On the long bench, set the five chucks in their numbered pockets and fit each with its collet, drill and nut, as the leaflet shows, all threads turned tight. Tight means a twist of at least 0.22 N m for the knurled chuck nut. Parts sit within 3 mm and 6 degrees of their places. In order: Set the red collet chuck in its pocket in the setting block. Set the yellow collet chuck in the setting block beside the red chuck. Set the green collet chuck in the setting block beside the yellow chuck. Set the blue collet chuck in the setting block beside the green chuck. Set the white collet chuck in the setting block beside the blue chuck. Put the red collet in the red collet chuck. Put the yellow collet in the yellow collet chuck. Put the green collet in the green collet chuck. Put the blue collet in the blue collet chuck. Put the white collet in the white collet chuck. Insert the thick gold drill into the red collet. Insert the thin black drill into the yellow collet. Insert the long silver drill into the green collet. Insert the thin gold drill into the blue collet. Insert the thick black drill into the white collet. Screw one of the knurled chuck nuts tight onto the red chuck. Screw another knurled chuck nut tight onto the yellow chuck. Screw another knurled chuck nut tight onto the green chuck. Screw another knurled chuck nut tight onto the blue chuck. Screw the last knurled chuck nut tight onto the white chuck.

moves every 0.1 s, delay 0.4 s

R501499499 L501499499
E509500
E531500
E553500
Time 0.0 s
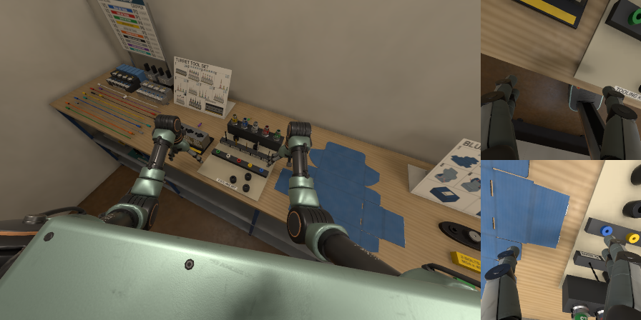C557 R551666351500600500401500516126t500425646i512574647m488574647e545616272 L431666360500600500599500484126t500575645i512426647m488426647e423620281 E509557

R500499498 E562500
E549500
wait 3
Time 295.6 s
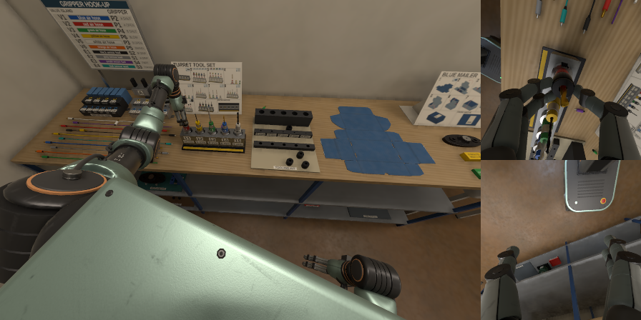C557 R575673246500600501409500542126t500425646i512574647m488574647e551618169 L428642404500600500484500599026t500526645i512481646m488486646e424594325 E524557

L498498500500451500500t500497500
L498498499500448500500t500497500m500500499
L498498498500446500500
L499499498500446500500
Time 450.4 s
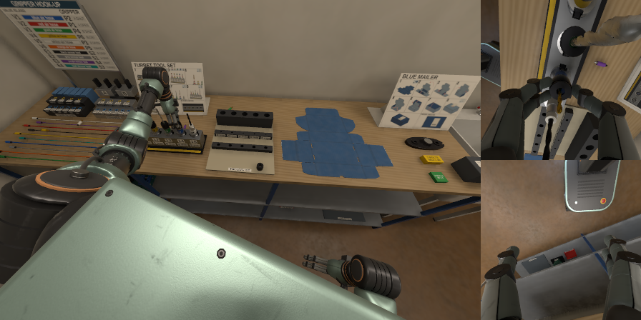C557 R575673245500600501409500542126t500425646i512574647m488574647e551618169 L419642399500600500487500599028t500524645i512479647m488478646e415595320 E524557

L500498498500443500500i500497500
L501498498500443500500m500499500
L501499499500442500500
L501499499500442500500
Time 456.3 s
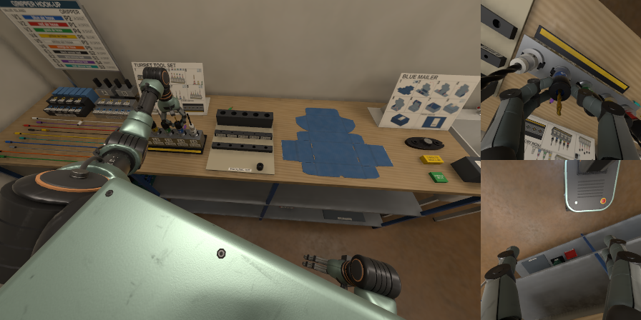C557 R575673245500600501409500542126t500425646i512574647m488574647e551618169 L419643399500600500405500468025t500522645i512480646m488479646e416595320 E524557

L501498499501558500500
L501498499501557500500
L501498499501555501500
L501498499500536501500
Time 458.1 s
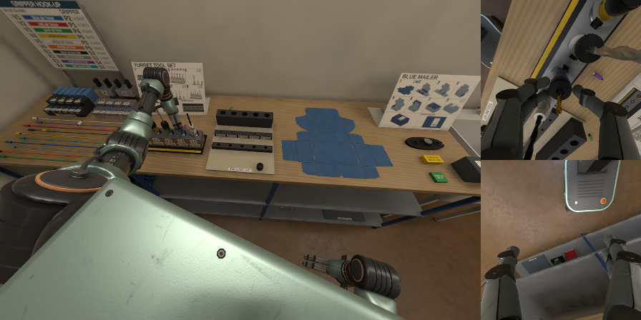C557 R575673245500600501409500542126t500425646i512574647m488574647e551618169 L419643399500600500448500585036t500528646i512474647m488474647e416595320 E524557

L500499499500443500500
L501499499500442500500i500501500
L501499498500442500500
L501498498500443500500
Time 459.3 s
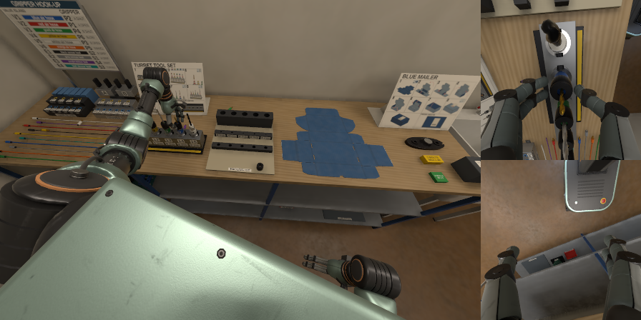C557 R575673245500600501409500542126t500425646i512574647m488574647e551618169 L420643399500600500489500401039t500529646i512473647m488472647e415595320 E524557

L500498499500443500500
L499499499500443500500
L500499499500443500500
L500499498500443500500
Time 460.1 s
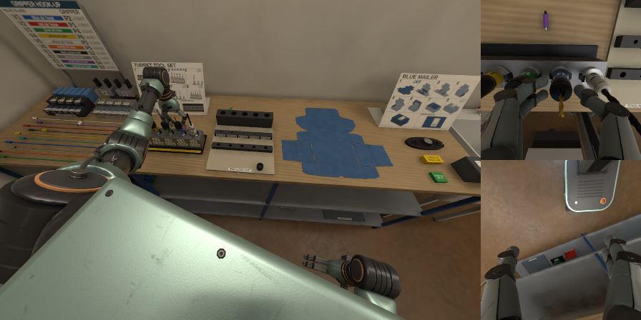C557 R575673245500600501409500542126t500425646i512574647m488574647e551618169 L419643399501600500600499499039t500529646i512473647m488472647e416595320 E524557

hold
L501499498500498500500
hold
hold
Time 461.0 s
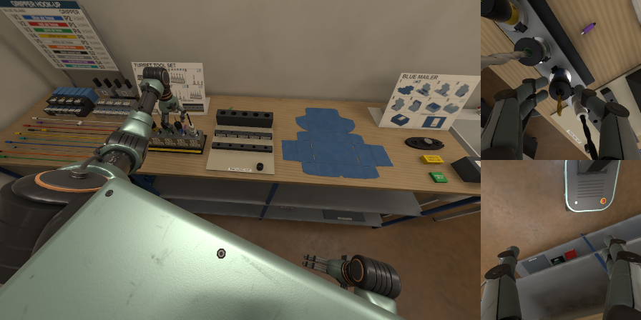C557 R575673245500600501409500542126t500425646i512574647m488574647e551618169 L419643399500600500569500573039t500529646i512473647m488473647e416595320 E524557

Lt500489496i500508497m500508497
Lt500479492i500514494m500515494
Lt500473488i500519492m500520492
L501498499500504500500t500474489i500518493
L501497499500523500500m500520493
L501497498501544500500
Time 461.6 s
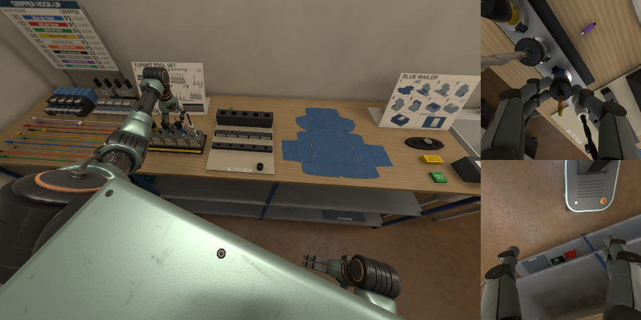C557 R575673245500600501409500542126t500425646i512574647m488574647e551618169 L419643399500600500569500572029t500525645i512479647m488478647e416595320 E524557

L501498498501556500500t500478491i500516494m500519493
L501498498500558500500t500483494i500512496m500515495
L501498498500557500500t500480492i500514495m500517494
L500498499500557500500t500482494i500512496m500515495
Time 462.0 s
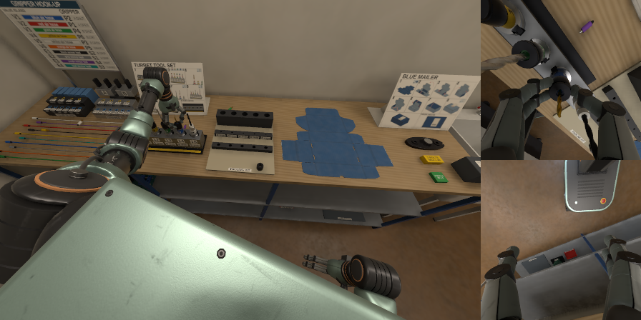C557 R575673245500600501409500542126t500425646i512574647m488574647e551618169 L419643399500600500577500563026t500522645i512481646m488478646e416595320 E524557

L500498499501556500500
L500498498501557500500
L500498498500557500500t500479492i500514495m500517494
L500498499500557501500t500477491i500516495m500518494
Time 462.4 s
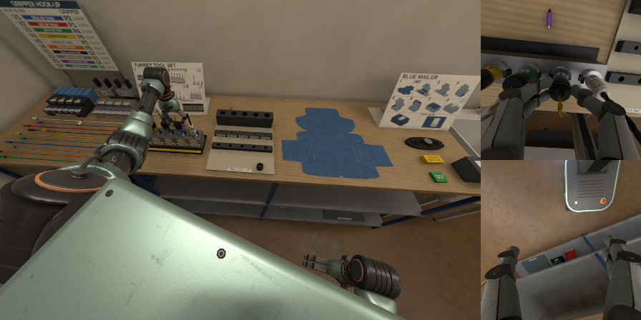C557 R575673245500600501409500542126t500425646i512574647m488574647e551618169 L420643399500600500599500486026t500523645i512480646m488478646e416595320 E524557

L500498499500557500500t500475489i500517494m500520492
L500498499500557500500
L500498499501557500500
L500498499501557500500
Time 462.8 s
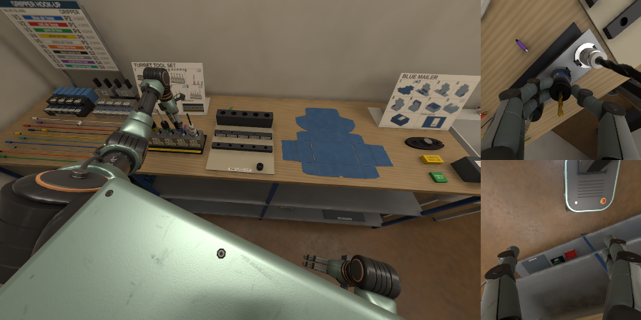C557 R575673245500600501409500542126t500425646i512574647m488574647e551618169 L420643399500600500557500418026t500523645i512481646m488478646e416595320 E524557

L500498499501558500500
L500498499500557500500
L501498499500558500500
L501498499501557500500
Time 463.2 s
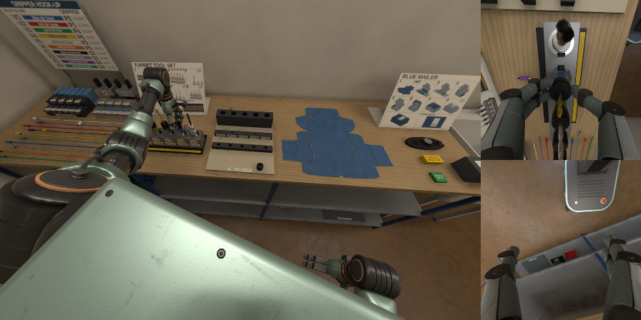C557 R575673245500600501409500542126t500425646i512574647m488574647e551618169 L420643399500600500479500402026t500523645i512481646m488478646e416595320 E524557

L501498499501558500500
L500498499500557500500
L500498499500557500500
L501498499501557500500
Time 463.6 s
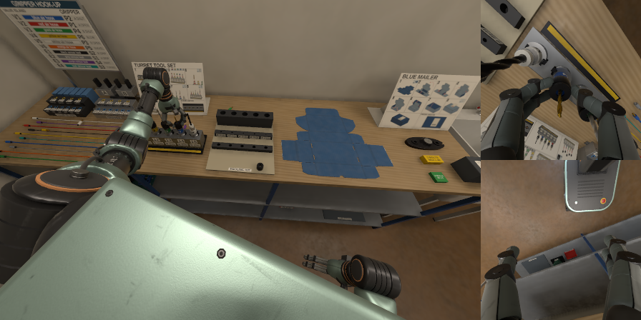C557 R575673245500600501409500542126t500425646i512574647m488574647e551618169 L419643399500600500414500449026t500523645i512481646m488478646e416595320 E524557

L501498499501558500500t500478491i500515495m500519493
L501498499501557501500t500475489i500517494m500521492
L500498499500558501500
L501498499500553500500
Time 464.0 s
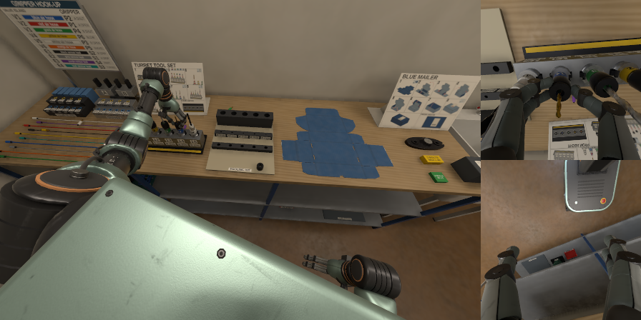C557 R575673245500600501409500542126t500425646i512574647m488574647e551618169 L419643399500600500404501529026t500523645i512481646m488478646e416595320 E524557

L501498499500535500500
L501498499501514500500t500478491i500515495m500519493
Lt500480492i500513495m500517494
Lt500481493i500512496m500516495
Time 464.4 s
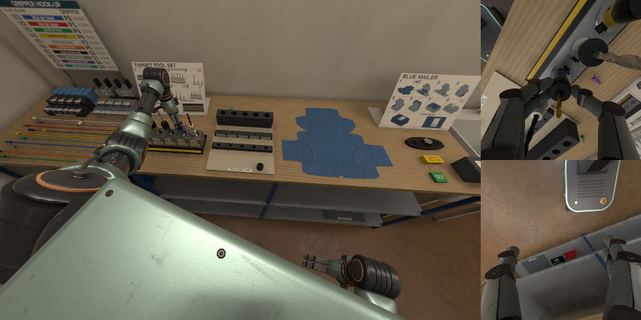C557 R575673245500600501409500542126t500425646i512574647m488574647e551618169 L419643399500600500457500590026t500523645i512481646m488478646e415595320 E524557

Lt500482494i500511497m500515495
Lt500489497i500507498m500509497
L501498499t500498500i500502500m500502500
L501498499500499500500t500501500i500499500m500499500
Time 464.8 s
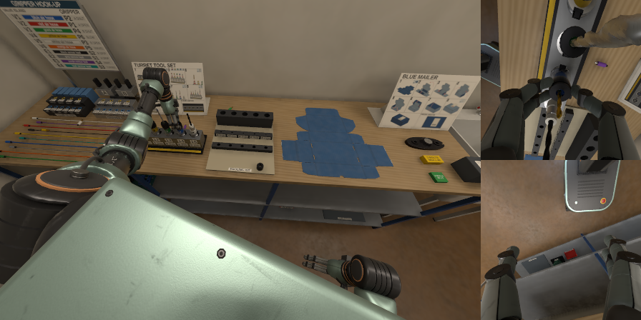C557 R575673245500600501409500542126t500425646i512574647m488574647e551618169 L419643399500600500487500599026t500523645i512481646m488478646e415595320 E524557

Lt500502500i500498500m500498500
L501499499500491500500t500503499i500497499m500497499
L501499498500471500500t500503499i500497499m500497499
L501498498500452500500t500501500m500498500
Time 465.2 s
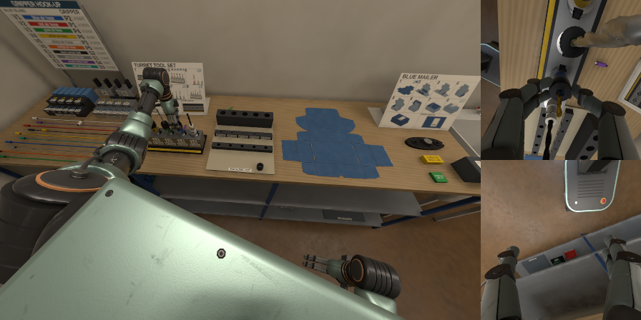C557 R575673245500600501409500542126t500425646i512574647m488574647e551618169 L419643399500600500487500599028t500524646i512480647m488477647e415595320 E524557

L501498498500444500500i500499500
L500498498500444500500t500501500i500497500m500499500
L500499498500443500500t500501500i500497501
L500499498500442500500
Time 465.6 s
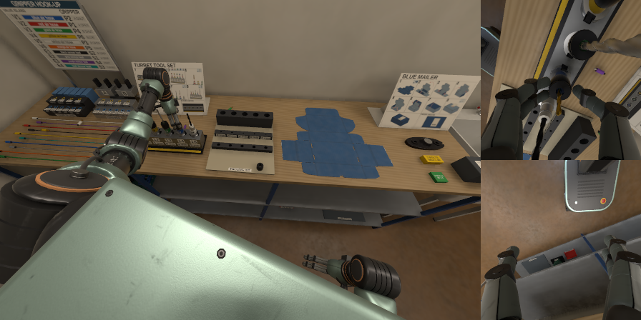C557 R575673245500600501409500542126t500425646i512574647m488574647e551618169 L419643399500600500460500592035t500527645i512476646m488474646e415595320 E524557

L501499499500442500500
L501499499500443500500
L501498499500443500500
L501498498500443500500
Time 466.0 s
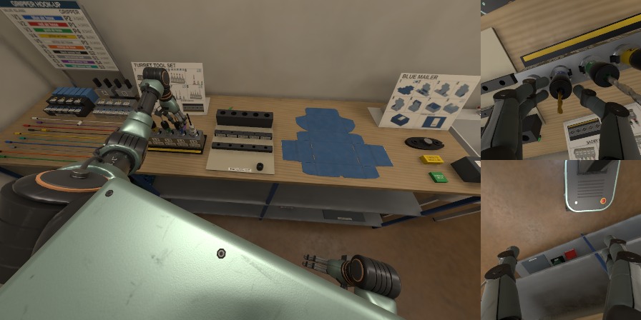C557 R575673245500600501409500542126t500425646i512574647m488574647e551618169 L419643399500600500405500533037t500528645i512473646m488473646e415595320 E524557

L501498499500443500500
L501499499501443500500
L501499499501443500500
L500499499500442500500
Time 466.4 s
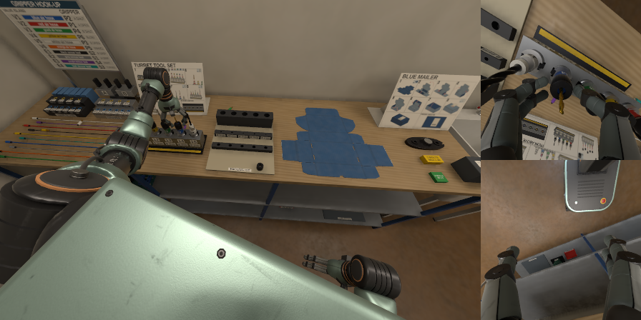C557 R575673245500600501409500542126t500425646i512574647m488574647e551618169 L419643399500600500412500453038t500528645i512473647m488473646e416595320 E524557

L500498499500443499500
L500498499500442499500
L500498499500444500500
L500499499500443500500
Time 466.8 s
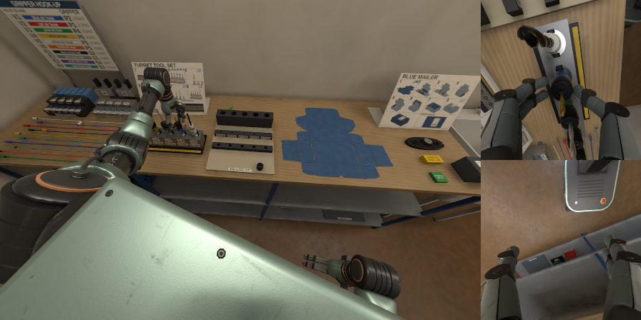C557 R575673245500600501409500542126t500425646i512574647m488574647e551618169 L420643399500600500475500403038t500528645i512473647m488473646e416595320 E524557

L500499499500442500500
L500499499500443500500
L500498499500442500500
L500498499500442500500
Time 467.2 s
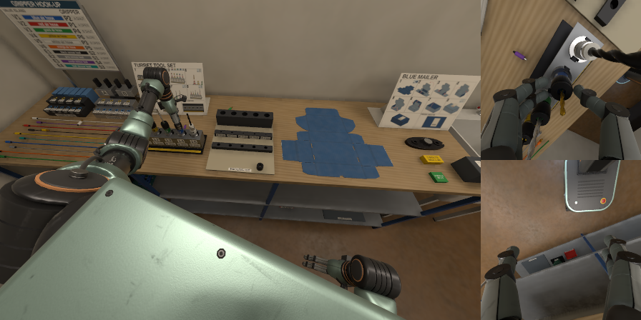C557 R575673245500600501409500542126t500425646i512574647m488574647e551618169 L420643399500600500555500416038t500528645i512473647m488473646e416595320 E524557

L500498498500443500500
L500499498500444500500
L500499498500443500500
L500498499500452500500
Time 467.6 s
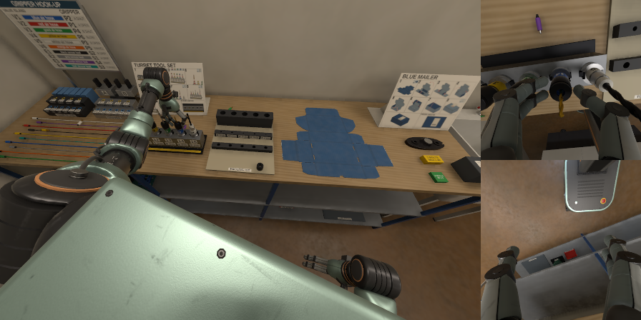C557 R575673245500600501409500542126t500425646i512574647m488574647e551618169 L419643399500600500599500485038t500528645i512473647m488473646e416595320 E524557

L500498499500472500500
hold
hold
Lt500498500i500503500m500502500
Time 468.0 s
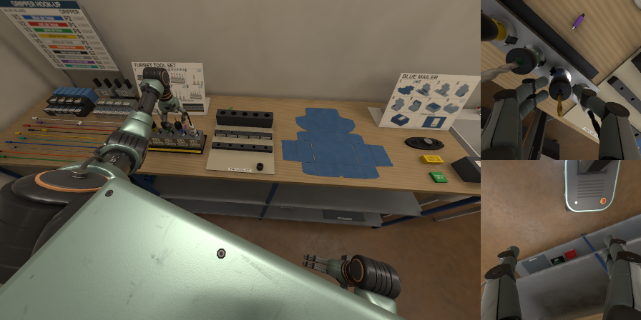C557 R575673245500600501409500542126t500425646i512574647m488574647e551618169 L419643399500600500579500561038t500528645i512473647m488473646e416595320 E524557

Lt500496500i500505500m500504500
Lt500496500i500505500
Lt500496500i500505500m500504500
Lt500496500i500505500m500499500
Lt500501500i500501500m500500501
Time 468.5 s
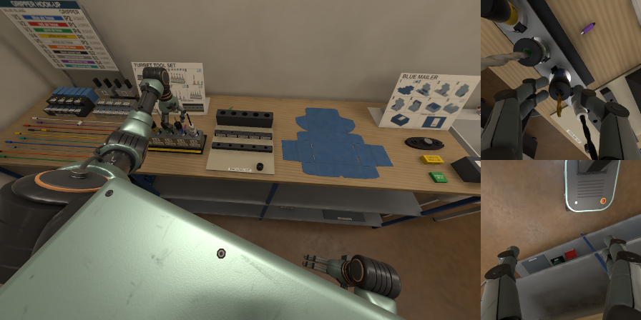C557 R575673245500600501409500542126t500425646i512574647m488574647e551618169 L419643399500600500569500572036t500527645i512474647m488474646e416595320 E524557

Lt500493498i500506498m500506499
Lt500484494i500513495m500513496
L501499498500501500500
L501499498500518501500t500483494i500514496m500513496
L501498498500539501500i500513496
L501498498500552500500
L501499499500554500500
L500498499501555500500
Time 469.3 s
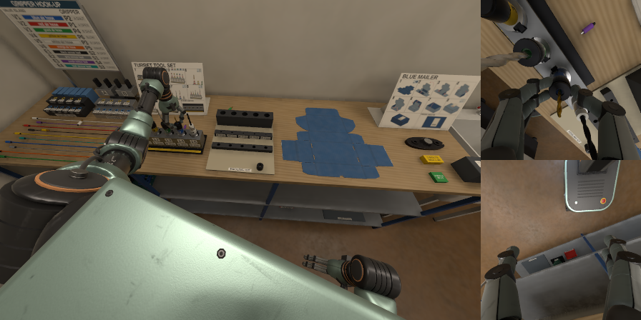C557 R575673245500600501409500542126t500425646i512574647m488574647e551618169 L419643399500600500569500572027t500522645i512479646m488477646e416595320 E524557

L500498498501555500500
L500499499500555500500t500482493i500514495m500513496
L500499499500554500500
L500498499500555500500t500480492i500516494m500515495
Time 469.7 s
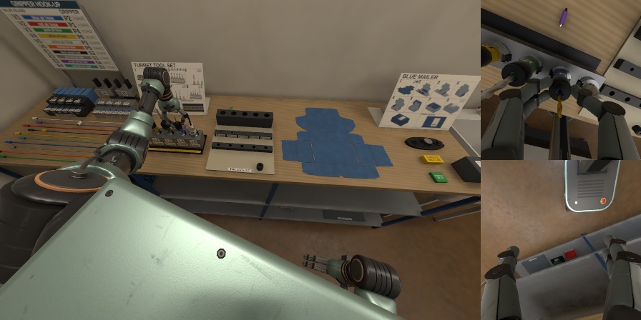C557 R575673245500600501409500542126t500425646i512574647m488574647e551618169 L419643399500600500599500515027t500522645i512480646m488477646e416595320 E524557

L500499499500556500500t500477490i500517493m500517494
L500499499500556501500t500476490i500518493m500518494
L500498499501554500500
L500499499501555500500
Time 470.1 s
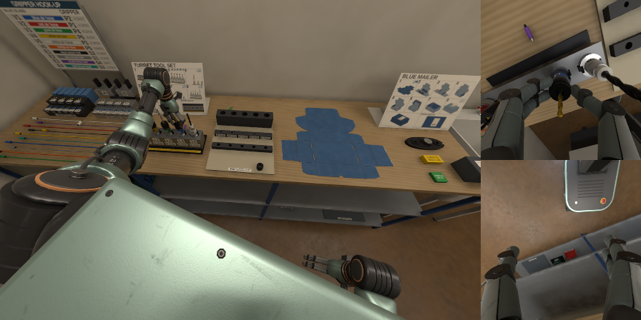C557 R575673245500600501409500542126t500425646i512574647m488574647e551618169 L420643399500600500580500440026t500522645i512480646m488477646e416595320 E524557

L500499500501554500500
L500498500500537500500
L500498500500515500500
hold
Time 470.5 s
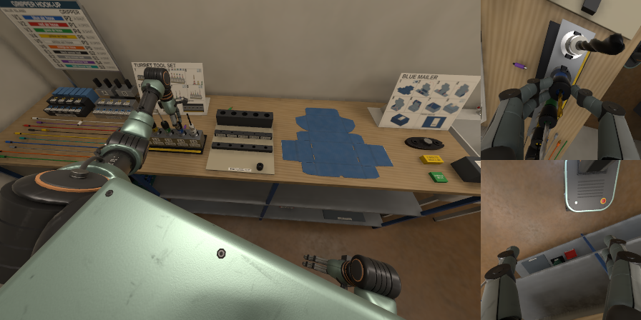C557 R575673246500600501409500542126t500425646i512574647m488574647e551618169 L420643399500600500513500401026t500522645i512480646m488478646e416595320 E524557

hold
hold
hold
hold
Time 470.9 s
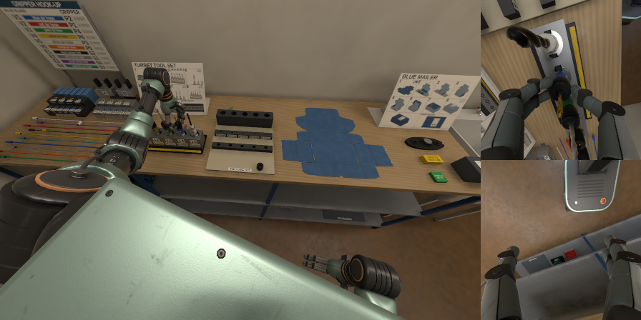C557 R575673246500600501409500542126t500425646i512574647m488574647e551618170 L420643399500600500461500408026t500522645i512480646m488478646e416595320 E524557

L500499500501522500500
L500499500501544500500
L500499500501555500500
L501500500500555500500
L501500500500556500500
L501500500501553500500
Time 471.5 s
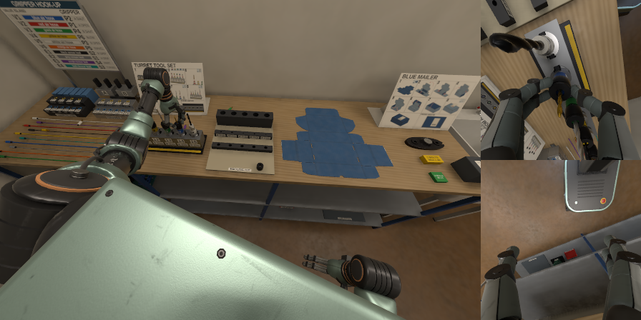C557 R575673246500600501409500542126t500425646i512574647m488574647e551618170 L419643399500600500443500418026t500522645i512480646m488478646e416595320 E524557

L501500500501534500500
Li500514495
L501501501500504500500
hold
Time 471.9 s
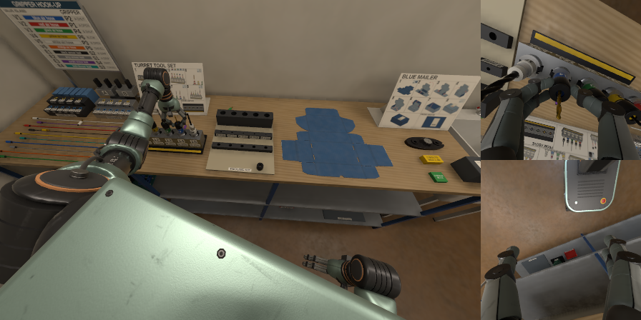C557 R575673246500600501409500542126t500425646i512574647m488574647e551618170 L419643399500600500402500482025t500522645i512482645m488478646e416595321 E524557

hold
hold
Lt500477490m500520493
hold
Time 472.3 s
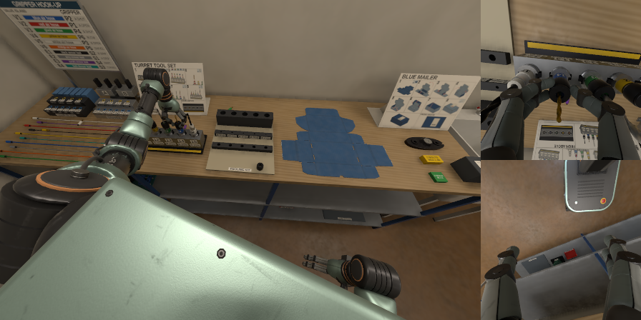C557 R575673246500600501409500542126t500425646i512574647m488574647e551618170 L419643399500600500400500502024t500521645i512483645m488477646e415595320 E524557

hold
Lt500488496i500507498m500510497
Lt500500501i500501500m500501500
Lt500501500i500499500m500499500
Lt500502500i500497500m500498500
Lt500503499i500496500m500497500
Lt500506500i500491500m500494500
L501498499t500506500i500490500m500496500
